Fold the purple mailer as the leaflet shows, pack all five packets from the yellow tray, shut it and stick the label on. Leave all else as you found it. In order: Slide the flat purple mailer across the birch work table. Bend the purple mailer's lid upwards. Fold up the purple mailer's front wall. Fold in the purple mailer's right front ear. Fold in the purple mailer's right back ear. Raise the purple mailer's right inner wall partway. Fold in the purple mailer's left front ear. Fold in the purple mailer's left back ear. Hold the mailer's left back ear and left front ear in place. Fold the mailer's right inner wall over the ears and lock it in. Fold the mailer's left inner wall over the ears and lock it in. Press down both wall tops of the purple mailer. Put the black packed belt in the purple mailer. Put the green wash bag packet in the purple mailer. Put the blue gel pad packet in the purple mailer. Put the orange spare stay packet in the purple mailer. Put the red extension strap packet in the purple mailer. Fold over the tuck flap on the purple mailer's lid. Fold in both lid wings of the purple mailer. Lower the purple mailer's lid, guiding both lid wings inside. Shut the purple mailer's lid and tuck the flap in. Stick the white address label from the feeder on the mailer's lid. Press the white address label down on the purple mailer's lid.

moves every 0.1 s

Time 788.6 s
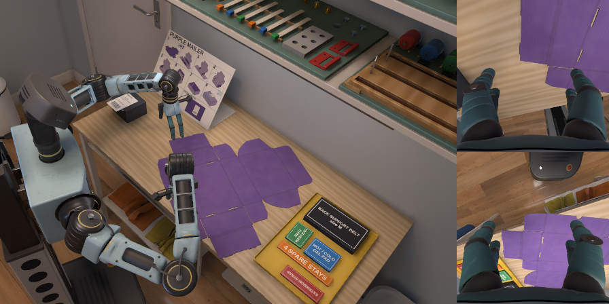C546 R482766439500600500452500588112t519434631i519566631m481566631r481434631e485743370 L463777549500600500547500412112t519566631i519434631m481434631r481566631e390745561

R499500499 L499499500
B501497502
B502488506
R500500499 B505477512
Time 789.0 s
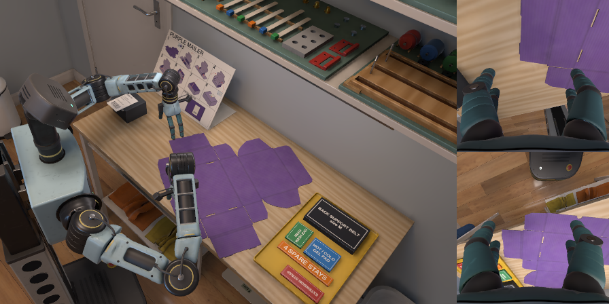C546 R483766438500600500451500587112t519434631i519566631m481566631r481434631e487743369 L463777549500600499548499413112t519566631i519434631m481434631r481566631e391745559

L501499496 B507465518
B510455524
B512447528
B514441531
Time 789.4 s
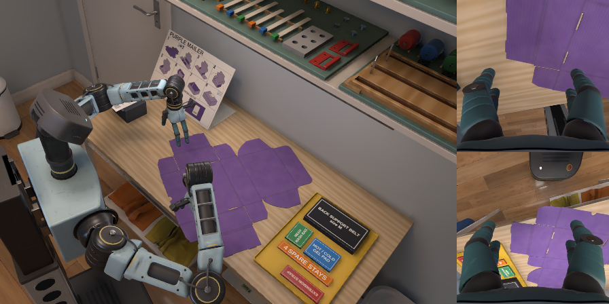C546 R497766430500600500445500584112t519434631i519566631m481566631r481434631e503743362 L468777538500600500555500416112t519566631i519434631m481434631r481566631e395745546

B514437533
B515435535
B515435535
B514437533
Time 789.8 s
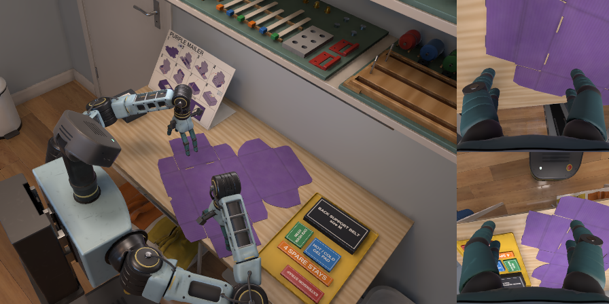C546 R513766422500600500438500578112t519434631i519566631m481566631r481434631e529743355 L476777528500600500562500421112t519566631i519434631m481434631r481566631e403745527

B513442530
R498499500 B511450527
B509459522
B507468517
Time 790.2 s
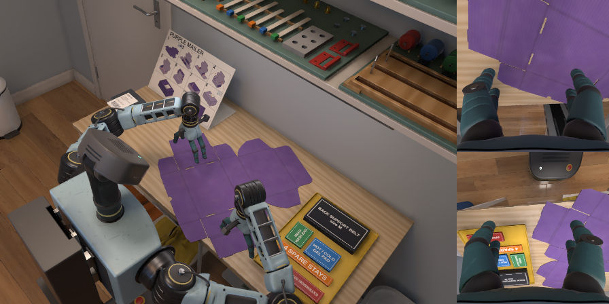C546 R530766416499600500432500573112t519434631i519566631m481566631r481434631e550743351 L483777518500600500568500427112t519566631i519434631m481434631r481566631e410745511

B504479511
hold
hold
hold
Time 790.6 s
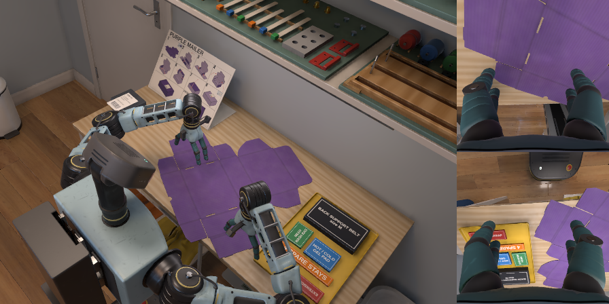C546 R532766415500600500431500572112t519434631i519566631m481566631r481434631e555743350 L484777516500600500569500428112t519566631i519434631m481434631r481566631e412745508

hold
hold
hold
hold
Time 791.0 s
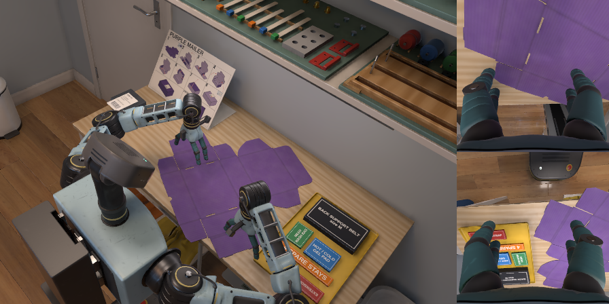C546 R533766415500600500431500572112t519434631i519566631m481566631r481434631e555743350 L485777516500600500569500428112t519566631i519434631m481434631r481566631e412745508

hold
hold
hold
hold
R507501516510498506500t500512500i500488500m500488500r500512500e500495490 L498503513500488500500e497491502
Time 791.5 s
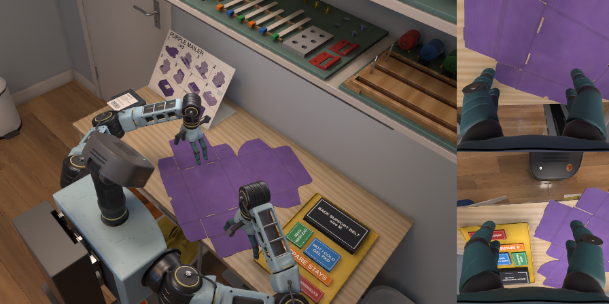C546 R533766415500600500431500572112t519434631i519566631m481566631r481434631e555743350 L485777516500600500569500428112t519566631i519434631m481434631r481566631e412745508

R514503534521496513500e499492482 L496507528500475500500e495484503
R520504549529494518500t500511500i500489500m500489500r500511500e497497480 L495510541500465500500e494486503
R524504555534493520500t500510499i500490499m500490499r500510499 L494511546500461500500
R525505558536493521500t500511500i500490500m500490500r500510500 L494511548501459500500
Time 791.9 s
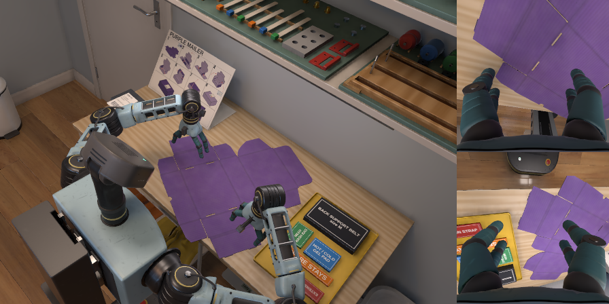C546 R536767426485597518429477567091t519447631i519554632m481554632r481446632e555742346 L483780525499600499585500447112t519566631i519434631m481434631r481566631e411742509

R526505558536493521500t500511500i500489500m500489500r500511500 L494511548501459500500
R526506558536494521500t500512500i500489500m500489500r500511500 L494512548501459500500
R526506558536494521500t500511500i500489500m500489500r500511500 L493513548501459500500
R525507559537495521500t500511500i500489500m500489500r500511500 L493514547501459500500
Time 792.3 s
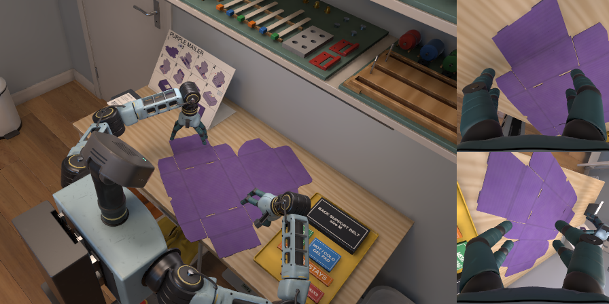C546 R542768445460579547435440546065t519461631i519542631m481542631r481458631e553750348 L481783540500600499599500488112t519566631i519434631m481434631r481566631e413741509

R525508560537495521500t500505500i500490500m500490500r500510500 L493518546502460500500
R525508560537495521500t500504500i500495500m500495500r500505500 L495532539502466500500
R524508557534495520500t500503499i500497499m500497499r500503499 L496546530502474500500
R517507542526497515500t500509499i500489498m500489498r500511498 L497541517501484500500
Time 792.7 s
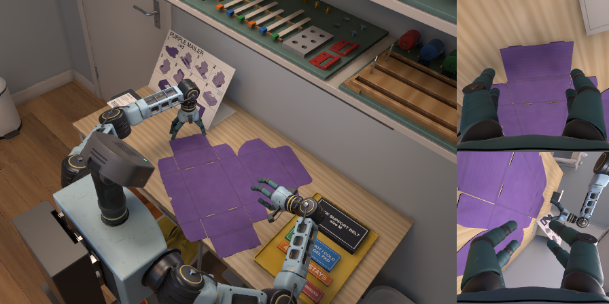C546 R550770466438541567453412510047t519469631i519532631m481532631r481468631e549760362 L479792554500600499595501531112t519566631i519434631m481434631r481566631e419742508

R508504525t500501500i500498500m500498500r500502500 L497526508
Rt500498500 L498511502
hold
Rt500498500
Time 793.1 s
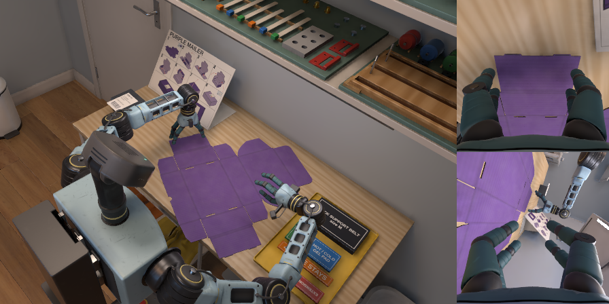C546 R551770473435526571461408498043t519470631i519529631m481529631r481471631e547763369 L479799557500600500593500538112t519566631i519434631m481434631r481566631e420744507

hold
R500501500i500501500m500501500r500499500 L500502499
R500502499 L499512500
R499504499 L499523500
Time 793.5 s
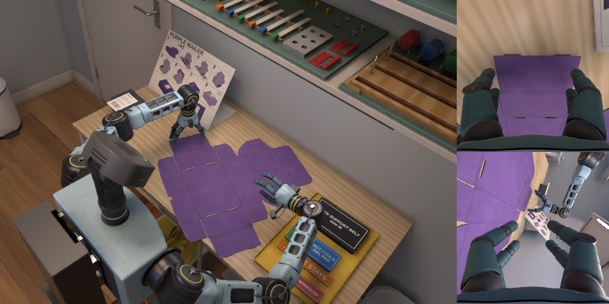C546 R552771473435526571461408498044t519470631i519530631m481530631r481470631e547763369 L479800557500600500593500538112t519566631i519434631m481434631r481566631e420745507

R499506499 L499528500
R499508499 L497525498
R499508499 L488516493501497500500
R499508499 L477508486501495500500
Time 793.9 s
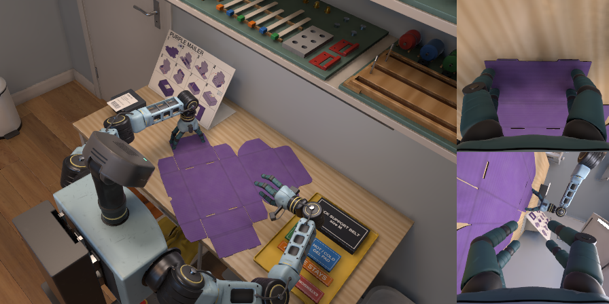C546 R552773473435526571461408498045t519470631i519530631m481530631r481470631e546764369 L478807557500600500592500538112t519567631i519434631m481434631r481567631e420747506

R499508499 L467507480500493500500
R499508501 L462507478499493500500
R499508501 L460507477499492500500t500498501r500498501
R499508501 L459507477499492500500r500497501
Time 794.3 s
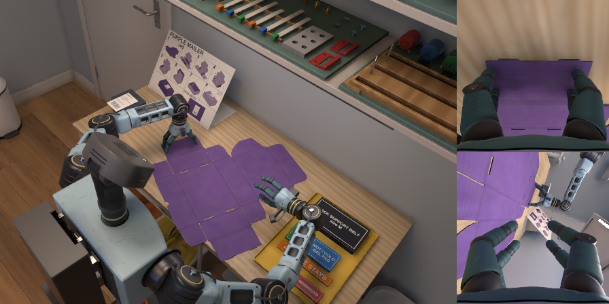C546 R552776473435526571461408498045t519470631i519530631m481530631r481470631e546765369 L469807551500600501589500545112t519568630i519435631m481434631r481568630e406749507

R499508500 L459507476499492500500
R499508500 L460507476499493499500t500497501i500499500
R499508500 L460507475499493499500r500496502
R499508501 L460507475499493500500
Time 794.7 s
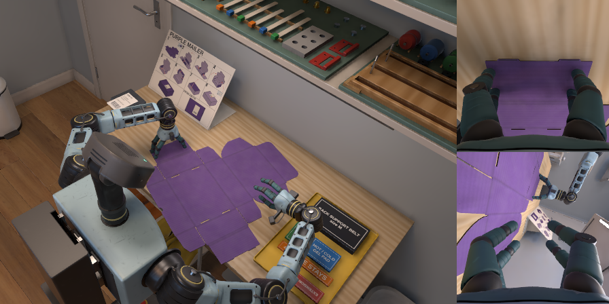C546 R552778473435526571461408498045t519470631i519530631m481530631r481470631e545765369 L458807543500600501585500552112t519567631i519434631m481434631r481567630e391748506

R498507501 L460507475499493500500t500497501r500496502
R498507501 L461507474499492500500
R499507500 L461507474499492500500
R499508500 L461507473499492500500t500497501r500495501
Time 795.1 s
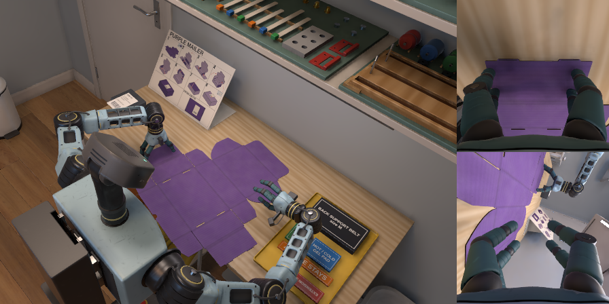C546 R552781473435526571461408498045t519470631i519530631m481530631r481470631e545766370 L447807536500600501580500559112t519567631i519434631m481434631r481567631e378744503

R499508500 L461507473499493500500r500495502
R499508500 L461507473500493500500t500496502
R499508500 L462507472500493500500r500495502
R499508500 L462507472499493500500
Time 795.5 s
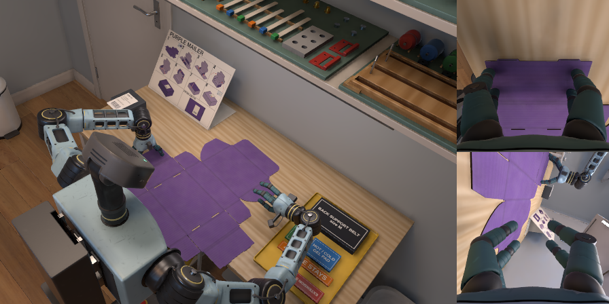C546 R552783473435526571461408498045t519470631i519530631m481530631r481470631e544767370 L437807528500600501575499566112t519566631i519434631m481434631r481567631e367736498

R498508501 L465507474499493500500
R498508501 L469507476499494500500r500495502
R498508501 L473507479499495500500
R499507500 L478507482499496500500r500494502
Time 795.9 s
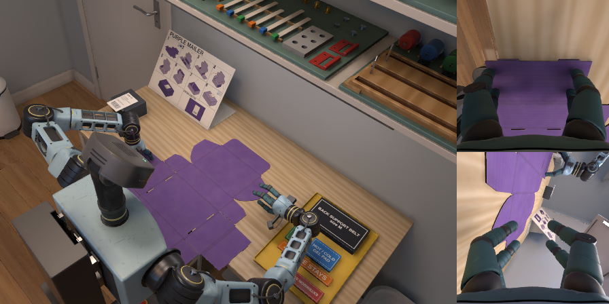C546 R552786473435526571461408498045t519470631i519530631m481530631r481470631e544767371 L428807520500600501571500571112t519566631i519434631m481434631r481567631e360729493

R499505500 L484507487
L489507492t499496501
hold
Lm500501501
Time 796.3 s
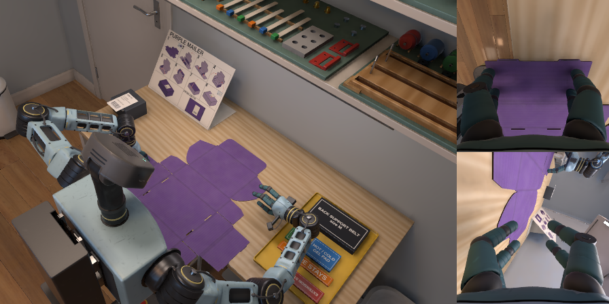C546 R552787473435526571461408498045t519470631i519530631m481530631r481470631e543768371 L425807518500600500569500572112t518566631i519434631m481434631r481567631e358725490

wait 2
L496507498500500500500i500500499
Lr500493502
R498498500
R497498500 Lt500495502r500493503
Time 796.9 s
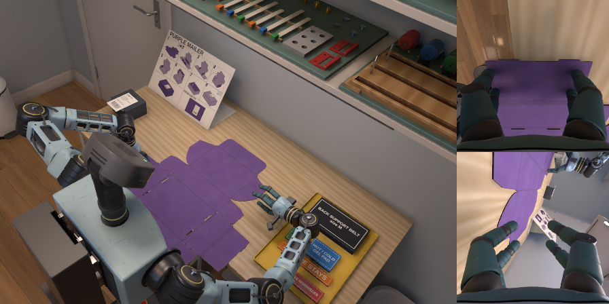C546 R552787473435526571461408498045t519470631i519530631m481530631r481470631e543768371 L425807518500600500569500573112t518567631i519434630m481434631r481567631e358725490

L496507498500500500500r500493503
hold
Lt501495502i500500501
hold
Lr500492503
L496507498501500499500
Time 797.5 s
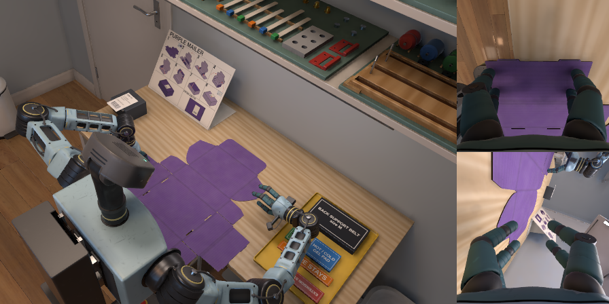C546 R551787473435526571461408498045t519470631i519530631m481530631r481470631e543768371 L425807517500600500569500573112t519566631i519434631m481434631r481567631e358725490

L495506497505500495500m500501500
L494504497510500490500t500495502
L494503496514500486500
L494503496517500484500
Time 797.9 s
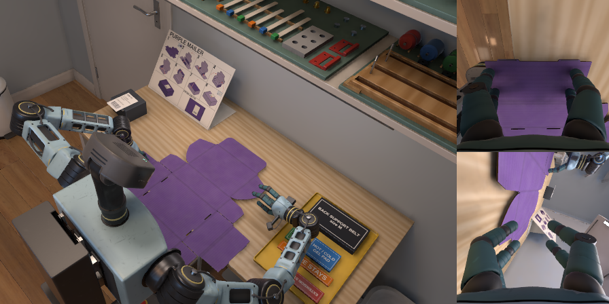C546 R551787473435526571461408498045t519470631i519530631m481530631r481470631e543768371 L425806517507599508568490572112t519565632i519433631m481433631r481565632e355721487

L494503496517500483500r500494502e482475473
R499500501 L494503496516500483500t500497501
L495504497512500487500
Lt500498501
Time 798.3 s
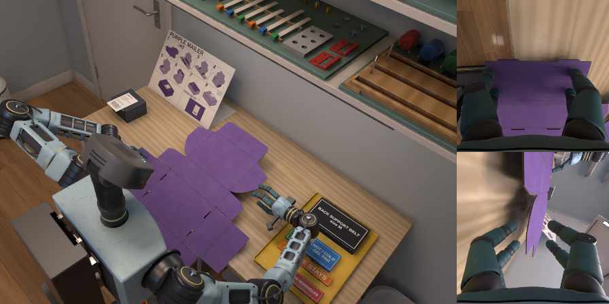C546 R551787473435526571461408498045t519470631i519530631m481530631r481470631e543768371 L424805516522594525565467569112t519565632i519434631m481434631r481565632e351713479

Lr500495502
L499507500
Lt500498501
Lt500498500m500501501r500495501
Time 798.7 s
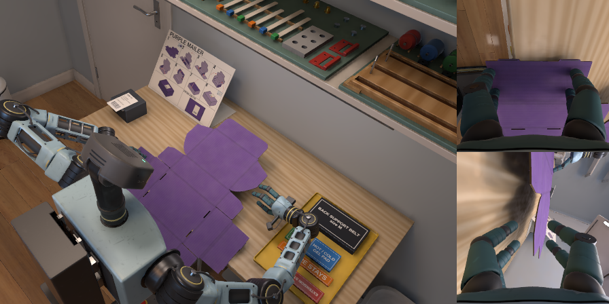C546 R551787473435526571461408498045t519470631i519530631m481530631r481470631e543768371 L423805516524593527564464568112t519565632i519434631m481434631r481566632e350712477

R497500502t500505500i500495500m500495500r500505500
R485501509501500502500 Lt500498500
R471503517503499504500i500495500m500495500r500505500
R463503525504499505500t500505500i500494500m500494500r500506500 Lt500499501
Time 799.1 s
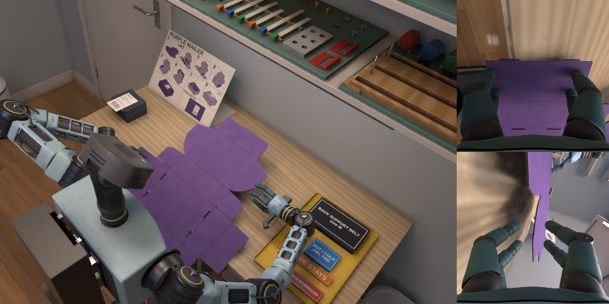C546 R548788475434524571462407497036t519474631i519526631m481526631r481474631e542769371 L423805516524593527564464568112t519565631i519434631m481434631r481566631e350712477

R462502530505499505500t500505500i500494500m500494500r500506500 Lr500495502
R466502531504499504500i500494500m500494500r500506500
R469501530503499503500t500504500i500494500m500494500r500506500
R474501526502499502500t500504500i500494500m500494500r500506500
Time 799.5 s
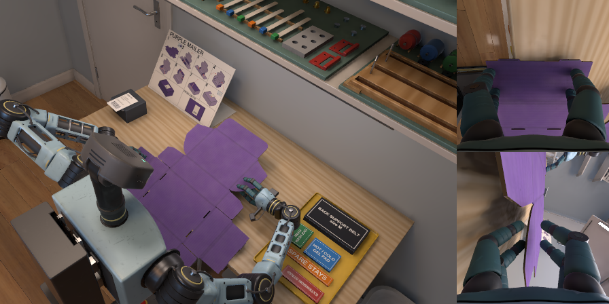C546 R536788484432518571467406492023t519480631i519519631m481519631r481481631e538772377 L423805516524593527564464568112t519566631i519434631m481434631r481566631e350712477

R478500521t500504500i500494500m500494500r500506500
R486500514t500504500i500494500m500494500r500506500
R492500508t500504500i500494500m500494500r500506500 Lt499499500
Rt500504500i500494500m500494500r500506500 Lr500496502
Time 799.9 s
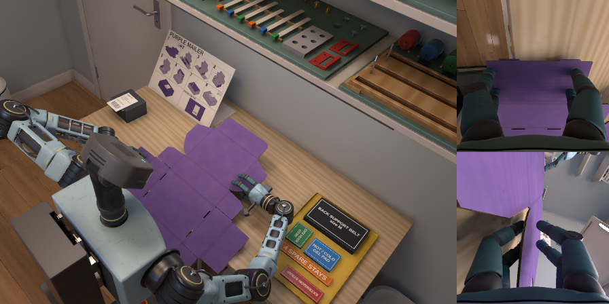C546 R531788488432517571468406491011t519485631i519512631m481512631r481487631e536772380 L423805516524593527564464568112t519566631i519434631m481434631r481566631e350712477

Rt500504500i500494500m500494500r500506500
Rt500504501i500494500m500494500r500506500 Li500499500
Rt500504501i500494500m500494500r500501500 Lr500495502
Rt500505500m500499500 Lm500500499
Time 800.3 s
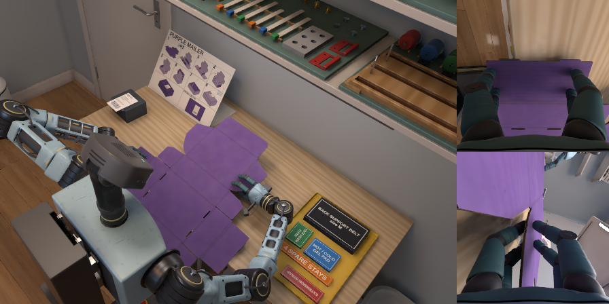C546 R531788488432517571468406491001t519489632i519507632m481507632r481490632e536772381 L423805516524593527564464568112t518566631i519434631m481434631r481566631e350712477

Rt500506499i500499499r500500499
Rt500507497i500491495m500490495r500512495
Rt500516491i500476485m500475485r500527485 Lt500499500
Rt500524485i500464473m500463473r500537474 Lm500500501
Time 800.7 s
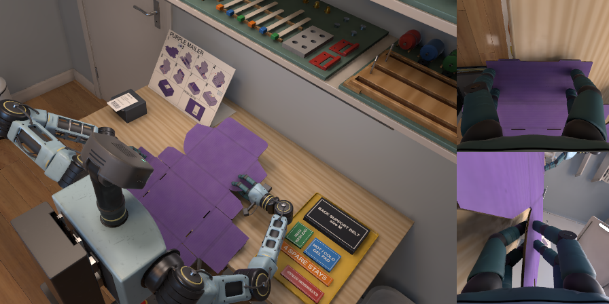C546 R531788489432517571468406491000t519492631i519505631m481506631r481493631e536772381 L423805516524593527564464568112t518566631i519434631m481434630r481566631e350712477

Rt500525484i500463471m500462470r500537472
Li500499499
Rm500463471 Lt500499501
R501500500
R501501500r500537472
Lm500499500
hold
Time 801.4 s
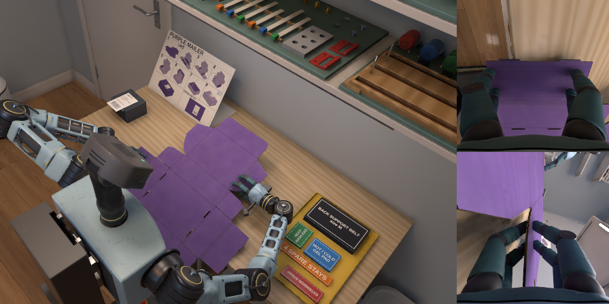C546 R531788489432516571468406491000t519492630i519505631m481505631r481493631e536773381 L423805516525593527564464568112t518566631i519434631m481434631r481566631e350712477

Li500498500
R501500500
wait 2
R500497499505500496500 L500508502498500502500t501498501r500495501
R499495498510500492500 L501509503494500506500
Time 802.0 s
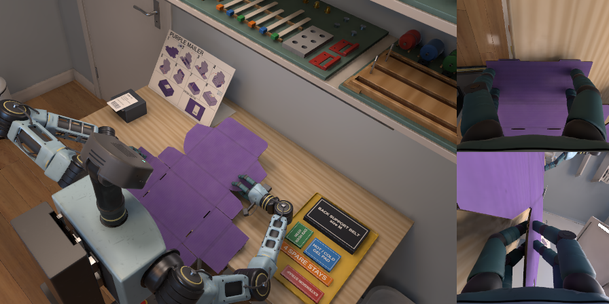C546 R531788489432516572467406489000t519492630i519505631m481505631r481493631e536773381 L423805516523594525565465568112t519566631i519434631m481434631r481566631e350712477

R497494496515499488500 L502511503490500510500
R495493495517499486500 L502512504489500511500
R493494493518498486500 L501512503488500512500t500499500r500496502
R492495491518498486500 L501513503488500512500
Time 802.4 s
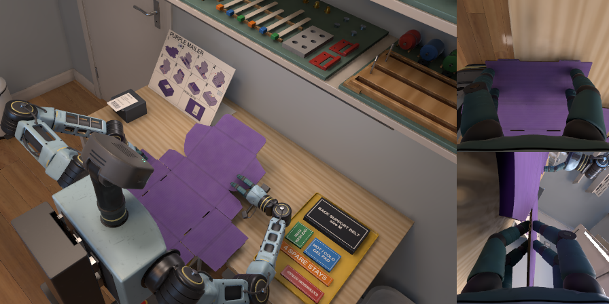C546 R530786487433512573455415473000t519493630i519505631m481505631r481493631e535775378 L424806517512598514568482571112t519566631i519433631m481433631r481565631e353717483

R490496490518498486500 L500513502487499512500m500501500
R487496488518498485500 L500513502488499512500
R485493486519498484500 L499513501491499509500
R483490484519497484500 Li500500499
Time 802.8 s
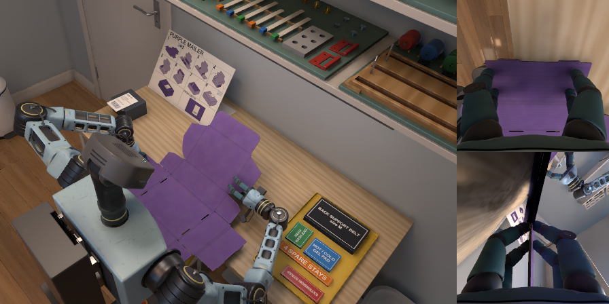C546 R527785483433508574444430457000t519493630i519505631m481505631r481493631e534779373 L425807517501600501570498571112t518565631i519433631m481432630r481565631e357724489

R481487484520497483500e491513483 L498510500m500502501r500497501
R480486483520497483500 Li500501500
R480486483520496483500 Lr500498501
R480488483519496483500 Li500501501m500503501
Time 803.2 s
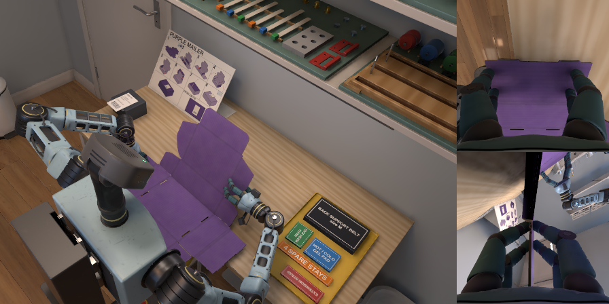C546 R521780477432504573435451442000t519493630i519505631m481505631r481493631e532782367 L425807517500600501571499571112t518566631i519433630m481433630r481565631e358725490

R479490483519496483500 Lt501500500
R479492482519495483500
R478495482519495483500 Li500501501
R478497482519495483500 Lm500503502
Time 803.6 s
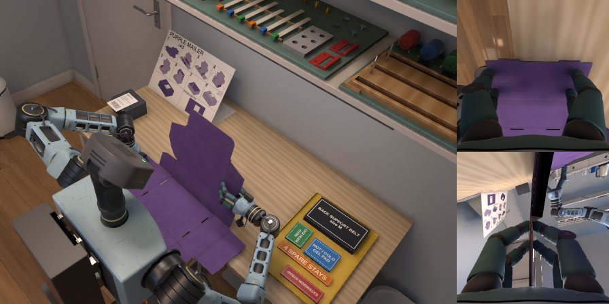C546 R516778471429501571431477431000t519493630i519505631m481505631r481493631e530785362 L425807517500600501571500571112t518566631i519433631m481433630r481566631e358725490

R477500481519497483500t500523486
R475503480518498482500 Lt501500501m500504502r500498501
R473506478518499481500 Li500502501
R470510476517499481500
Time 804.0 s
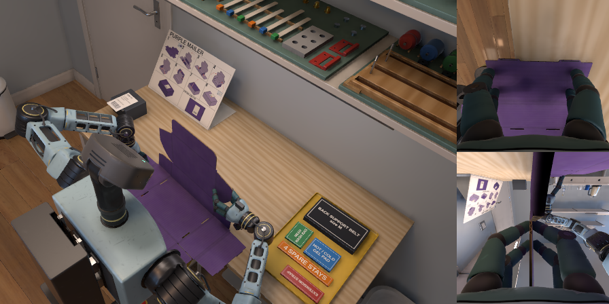C546 R510778465428499570430501428000t519492630i519505631m481505631r481493631e526787355 L425807517500600500570500571112t518566631i519434631m481433631r481566631e358725490

R465519472516499483500 Lt502499500
R464527470513499486500e472511465
R472527477508499490500t500525484i500465472m500464471
R486520490501499496500
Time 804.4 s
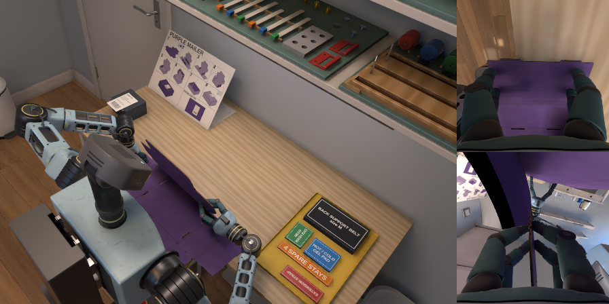C546 R499782454428499569433526430000t518492630i519504630m481506631r481494631e520790344 L424807517500600500570500571112t520567631i519435632m481435632r481567631e358726491

R510503513491499507500
R530489532481500518500 Lt500498501i500499500
R543483544473500526500
R547488548469500530500 Lt499498501m500502501r500496502
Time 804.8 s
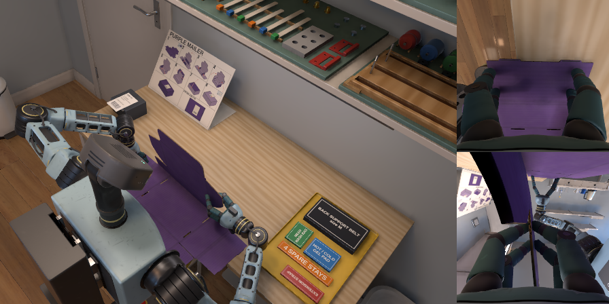C546 R507778462427499568432503427000t518492630i519504630m481507631r481495631e524789350 L424807517500600500570500572112t520567631i519434631m481434631r481567631e358726491

R545499547467500532500 Lt499498501m500502501
R541507544467501532500
R538513541467501532500 Lt499498500r500497501
R535515538468501530500 Li500501500
